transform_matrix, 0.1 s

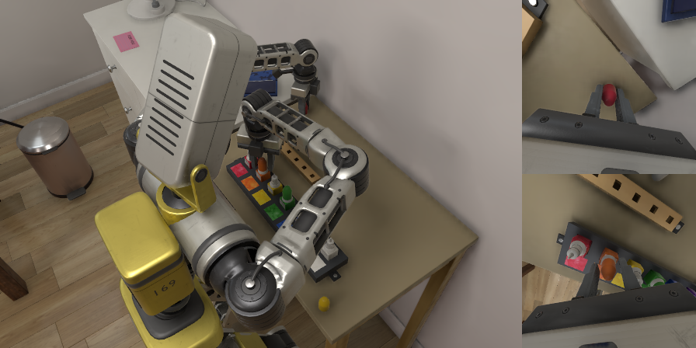R 309 166 75, 0 0 -100, 63 -78 0, 36. L 573 330 17, 0 0 -100, 85 53 0, 23. Base. Camera -85 -517 962, 32 56 -76, 83 -55 -6
right matrix: 0.780 0.626 0.001 0.309 0.626 -0.780 0.002 0.166 0.002 -0.001 -1.000 0.075; gripper: 0.036
left matrix: -0.532 0.846 0.000 0.573 0.846 0.532 0.002 0.330 0.002 0.001 -1.000 0.017; gripper: 0.023
base: 0.000 0.000 0.000

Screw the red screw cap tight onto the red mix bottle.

right matrix: 0.410 0.912 0.000 0.308 0.912 -0.410 0.002 0.166 0.002 -0.001 -1.000 0.075
left matrix: -0.532 0.847 0.002 0.573 0.847 0.532 0.001 0.330 0.000 0.002 -1.000 0.016; gripper: 0.000
